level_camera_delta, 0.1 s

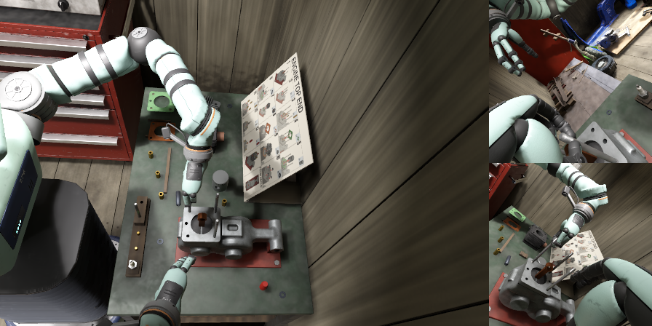R -40 715 146, 7 98 20, 35 -21 91, 81, tips 13 -10 103, 18 89 104, 3 90 105. L -32 776 365, 0 100 -3, 1 3 100, 0, tips 15 -31 90, 15 -46 92, 5 -37 53. Base. Camera 1797, 11 85 52, 99 -13 0

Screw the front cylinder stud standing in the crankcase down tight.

R500500500500500500500t500500500 L499499498499558500500t501487492i503514490m500500500 B500500500
